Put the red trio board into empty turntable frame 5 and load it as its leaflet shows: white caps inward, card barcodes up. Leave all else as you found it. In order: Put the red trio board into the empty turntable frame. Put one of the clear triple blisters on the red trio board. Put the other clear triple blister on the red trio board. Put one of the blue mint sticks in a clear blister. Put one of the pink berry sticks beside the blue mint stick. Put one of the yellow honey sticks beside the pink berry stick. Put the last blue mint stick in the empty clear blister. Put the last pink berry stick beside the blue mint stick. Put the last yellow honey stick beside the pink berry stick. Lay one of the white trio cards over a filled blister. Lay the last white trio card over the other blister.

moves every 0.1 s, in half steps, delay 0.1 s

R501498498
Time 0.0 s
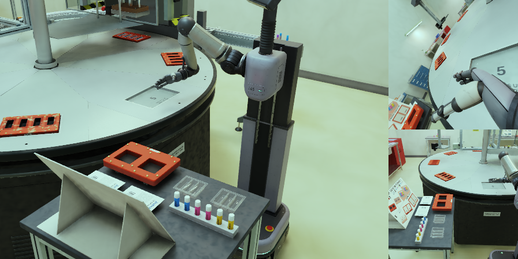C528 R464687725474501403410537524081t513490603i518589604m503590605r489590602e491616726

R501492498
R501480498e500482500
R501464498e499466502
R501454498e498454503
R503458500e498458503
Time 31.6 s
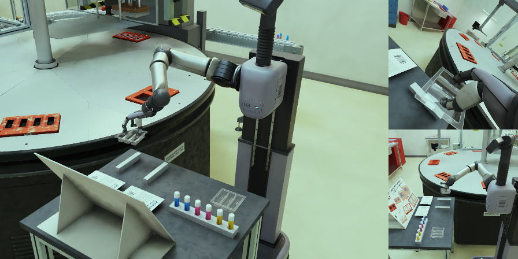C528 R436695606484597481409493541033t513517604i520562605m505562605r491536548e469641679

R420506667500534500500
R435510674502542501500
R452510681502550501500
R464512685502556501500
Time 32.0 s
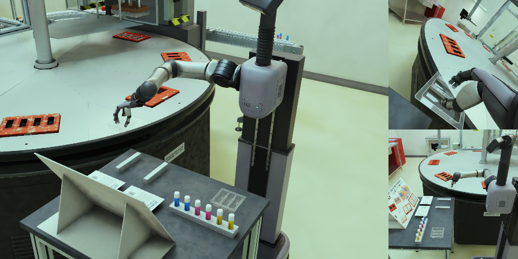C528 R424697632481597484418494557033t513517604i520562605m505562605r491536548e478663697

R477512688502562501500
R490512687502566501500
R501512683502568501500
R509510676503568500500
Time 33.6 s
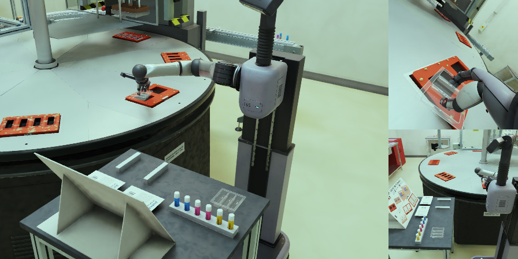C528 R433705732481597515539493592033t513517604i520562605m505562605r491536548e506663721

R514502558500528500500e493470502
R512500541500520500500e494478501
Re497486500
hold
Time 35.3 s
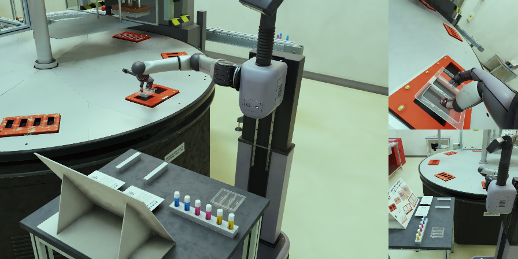C528 R435706741483597518551493586033t513517604i520562605m505562605r491536548e506658722

R498504496502502501500
R497510498
R497512498503504502500
R498514499
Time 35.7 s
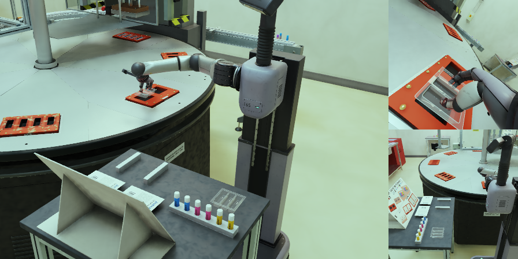C528 R435707741483597519552493585033t513517604i520562605m505562605r491536548e505659721

R498514499502504501500
R498514499
R498514499
R500514497
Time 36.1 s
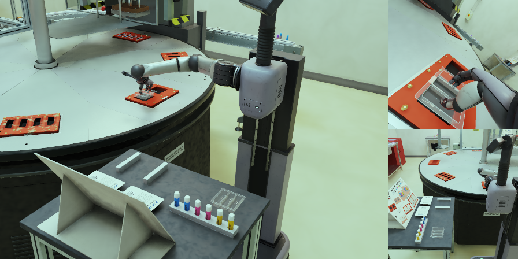C528 R434710741482596520554493584033t513517604i520562605m505562605r491536548e504660721

R500514497
R501514496
R500514497502500501500
R500514497t500511498i501495500m499495500r500501499
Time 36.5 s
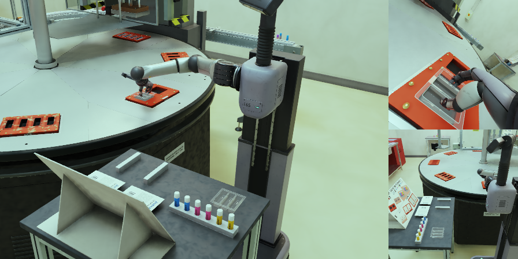C528 R434712741482596520554493584033t513517604i520562605m505562605r491536548e504660721

R500514497
R502514497
R502514497
R502512497
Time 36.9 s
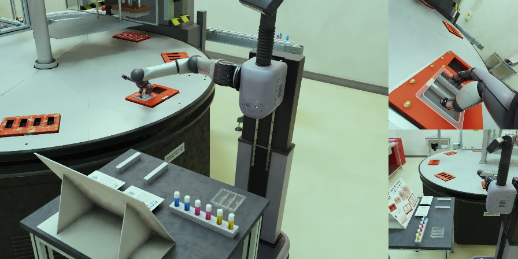C528 R434715741482596520554493584033t513517604i521563606m505563606r491536547e504661720

R501512498
hold
hold
hold
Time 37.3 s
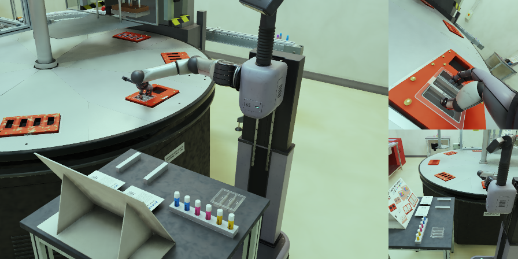C528 R434716741482596520554492584033t513517604i521562606m505563606r491536547e503661720

Rt500510498i499495499
Rt500505499i500498499m500497499
Rt500499500i500501500m500501500
Rt500498500i500502500m500502500
Rt500497500i500503500m500503500
Rt500497500i500503500m500503500
R501500498t500498500m500503500
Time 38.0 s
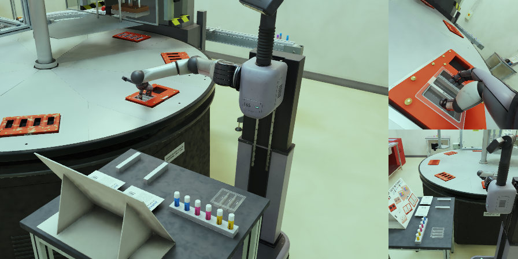C528 R434716741482596520554492584039t513514604i521566605m505565606r491536547e503661720

Rm500503500
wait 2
R501478496m500503501
R498456486499496502500m499504501
R488442449498482503500
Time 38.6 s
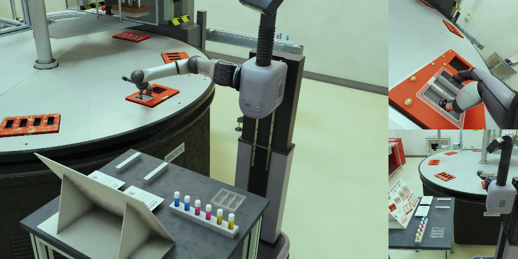C528 R434714741482596520554493584041t513513604i521567606m505568606r491536547e504661720

R477442403495468506500m500499499r500499504
R467454363494454511500i499500500r500497505
R461468339493446512500i499499500m501498499r500498505
R457478326493440512500r500499504
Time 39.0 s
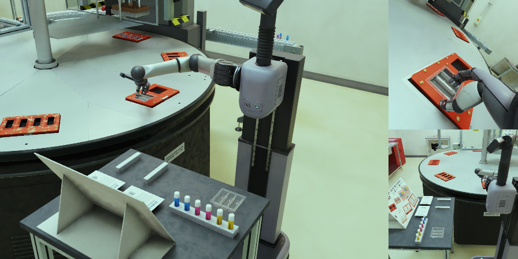C528 R429707724474596513535497594041t513513604i520567606m505567605r491534551e503659721

R455482322490438513500m501499500r500500504
R455484322490438513500
R455484322490438513500
R455484322492438514500
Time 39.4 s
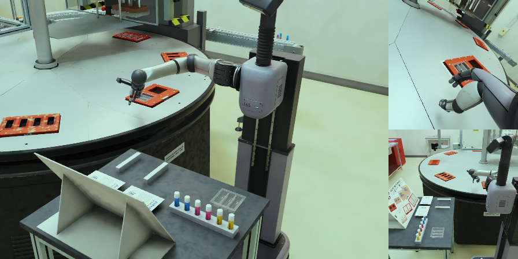C528 R422704696466594498503503600040t513513604i520566606m506566605r491534555e497659717

R454484321492438514500
R455484319492438514500
R457484321490438513500
R462484320490438513500
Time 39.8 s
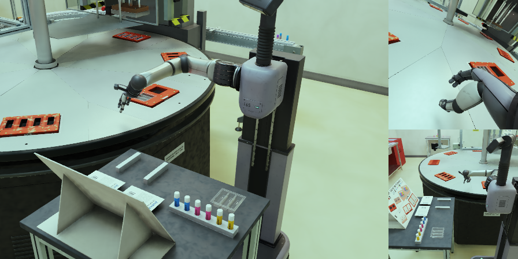C528 R414702667462591482469506595040t513513604i520566606m506566605r491534555e487657710

R472486320490440513500
R485486319492440514500
R499488317492442514500
R518488319493446512500
